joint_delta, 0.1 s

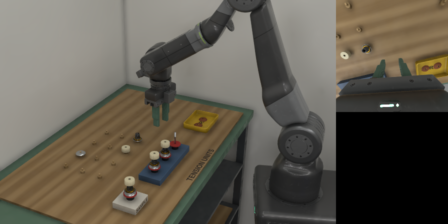R joints 14 32 92 0 57 -166, 486 -175 69, -1 0 -100, -48 -88 0, 38. Torso joints 412. Camera 285 1140 780, 12 -88 -46, -99 -14 0

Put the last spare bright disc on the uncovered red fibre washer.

R457531445508522494500
